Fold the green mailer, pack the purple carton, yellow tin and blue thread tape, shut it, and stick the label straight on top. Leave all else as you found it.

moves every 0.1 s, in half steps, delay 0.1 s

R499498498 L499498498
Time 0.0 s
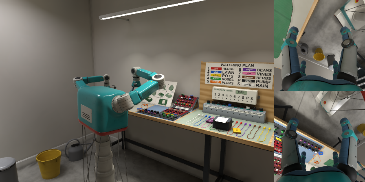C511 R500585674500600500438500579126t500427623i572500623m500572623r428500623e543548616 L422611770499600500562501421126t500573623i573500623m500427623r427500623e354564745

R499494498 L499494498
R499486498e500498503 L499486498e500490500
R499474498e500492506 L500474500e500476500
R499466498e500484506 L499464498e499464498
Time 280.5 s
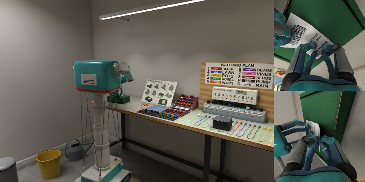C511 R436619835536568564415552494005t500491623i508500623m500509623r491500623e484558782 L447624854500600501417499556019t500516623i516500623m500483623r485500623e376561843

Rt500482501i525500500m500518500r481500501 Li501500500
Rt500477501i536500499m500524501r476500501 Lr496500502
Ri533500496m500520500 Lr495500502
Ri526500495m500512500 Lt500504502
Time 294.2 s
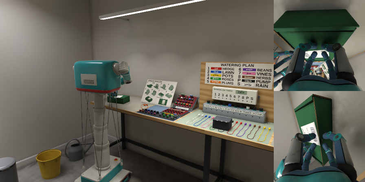C511 R434622825548568556415552509030t500478623i521500623m500522623r478500623e477563780 L432623856537591480480529594020t500516622i518500623m500483623r482500623e344565846

R505494506
R509494511
R508494512 Lt500504502
R505496509
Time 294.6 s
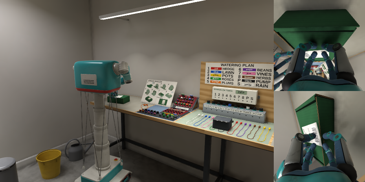C511 R436622827548568556415552509030t500478623i521500623m500522623r478500623e478563780 L432623856537591480480529594020t500516622i518500623m500483623r482500623e344566846

R501494504
R501492502 Lt500504502
R501490502 Lt500505502
R501490502
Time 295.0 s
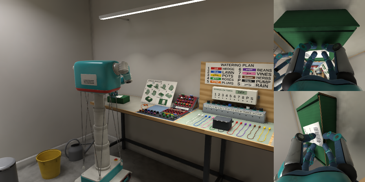C511 R436621828548568556415552509030t500478623i521500623m500522623r478500623e479562781 L432623856537591480480529594020t500516622i518500623m500483623r482500623e344566846

R501490502
R501490502
Lt500505503
R500496503
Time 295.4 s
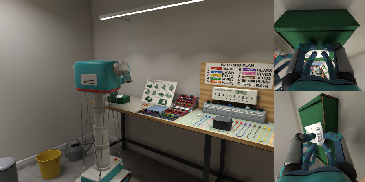C511 R437619828548568556415552509030t500478623i521500623m500521623r478500623e479561781 L432623855537591480480529594021t500517623i518500623m500483623r482500623e344566846

hold
Lt500506502
R500496503m500501501
R500492503503500497500
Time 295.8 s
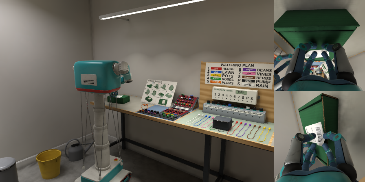C511 R436619828548568556415552509030t500478623i521500623m500521623r478500623e479561781 L432623855537591480480529594021t500517623i518500623m500483623r482500623e344565846

R500490503506500495500
R500488503510500494500
R500488503512500492500
R500490506512500492500
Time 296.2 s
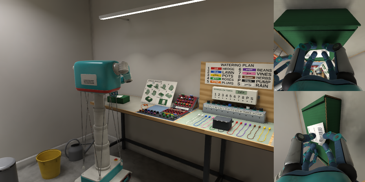C511 R437617828550563559417555511030t500478623i521500623m500522623r478500623e478561781 L432623855537591480480529594022t500518623i518500623m500483623r482500623e344565846

R501492507512500492500
R501494504508500493500
Lt500505502
hold
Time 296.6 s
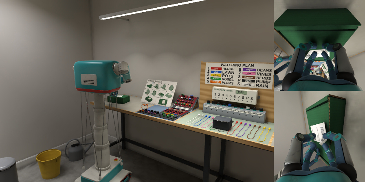C511 R437616829553558562420558514030t500478623i521500623m500522623r478500623e476560782 L433623855537591480480529594022t500518623i518500623m500483623r482500623e344565847

hold
R501496504507506505500
R501494504509510511500
R501494502510512512500
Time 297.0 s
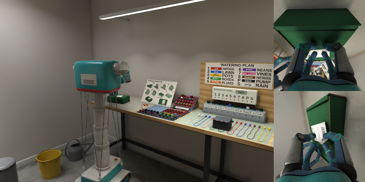C511 R437616829553557563419556518030t500478623i521500623m500522624r478500623e476561782 L433623856537591480480529594022t500518623i518500623m500483623r482500623e344565846

R501494502512512514500
R501496502512508514500
R501496502512504514500
R503496503512500514500
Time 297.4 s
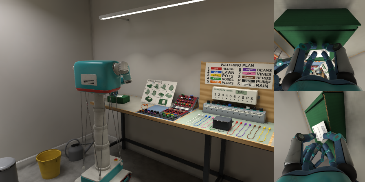C511 R437615830552557564415545528030t500478623i521500623m500522624r478500623e478562781 L433623856537591480480529594022t500518623i518500623m500483623r482500623e344565847

R503496503509494513500
R504498505506486510500
R505498503505482509500
R507496505504476507500e543480500
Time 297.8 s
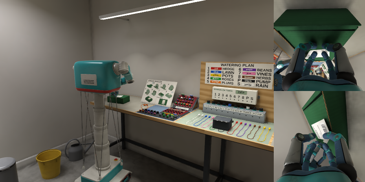C511 R438615831542557570410535525030t500478623i521500623m500522624r478500623e483562780 L433623856537591480480529594022t500518623i518500623m500483623r482500623e344565847

R504498505502470506500e543476500
R503498503501480502500
hold
hold
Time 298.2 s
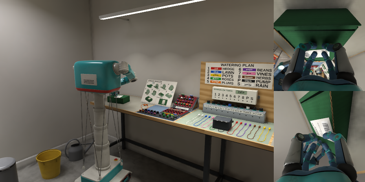C511 R439615832529557577406532511030t500478623i521500623m500522624r478500623e491559780 L433623856537591480480529594022t500518623i518500623m500483623r482500623e344565846

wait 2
R499498498
hold
Lt500505503
R498498494496504501500
R494502484487510498500
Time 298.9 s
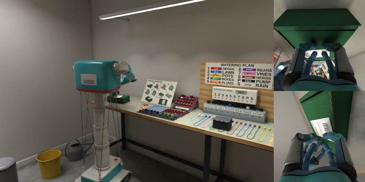C511 R438615832529557577406532511030t500478623i521500623m500522624r478500623e491559780 L432623856537591480480529594021t500518623i518500623m500483623r482500623e344565846

R490506477480516499500
R486512475477518501500
R490518479477518501500 Lt500506502
R494520487479516503500
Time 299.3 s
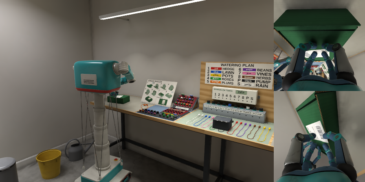C511 R436618827537568563408534517030t500478623i521500623m500522624r478500623e487561780 L432623856537591480480529594021t500517624i518500623m500483623r482500623e344565846

R498520494481512503500
R500516500487506503500
R502508506491502502500 Lt500506502
R507504508
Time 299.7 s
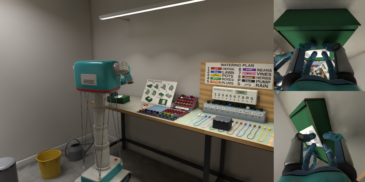C511 R436622826540576551408535520030t500478623i521500623m500522624r478500623e483564779 L432623856537591480480529594021t500518623i518500623m500483623r482500623e344565846

R504500507 Lt500506501
hold
hold
Lt500505502
hold
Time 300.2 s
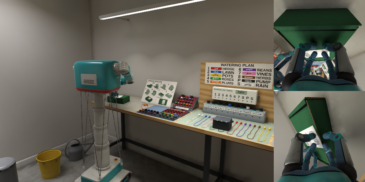C511 R437623827540577550408535519030t500478623i521500623m500522624r478500623e484564779 L433623855537591480480529594022t500518622i518500623m500483623r482500623e344565846

hold
Re502512493
Re503536479
R499498498e501556467 Lt500504503
R499498498e496560461
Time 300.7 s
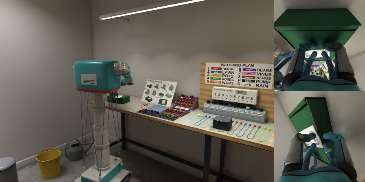C511 R437623827540577550408535519030t500478623i521500623m500522624r478500623e484567777 L433623855537591480480529594022t500518622i518500623m500483623r482500623e344565846

R496498498e489558459 L497504497
R497498500503498500500e485556458
R497498500e481554456
Re475548456
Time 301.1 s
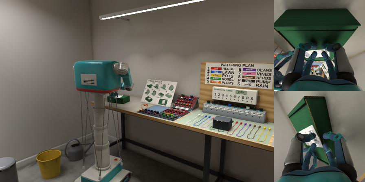C511 R437623827540577551408535519030t500478623i521500623m500522624r478500623e482580768 L432623856537591480480529594021t500517623i518500623m500483623r482500623e344565847

R500498500e478536466
R501500504e490516485
R501498504503500497500
R501494502506500495500 Lt500505501
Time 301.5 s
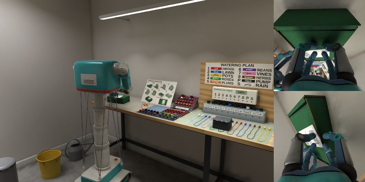C511 R437623828540576551408535520030t500478623i521500623m500522624r478500623e478587762 L432623856537591480480529594021t500517623i518500623m500483623r482500623e344565847

R499492498512498490500
R499492498517496483500
R499492498517494477500
R497490500518492474500m500500499 Lt500504502
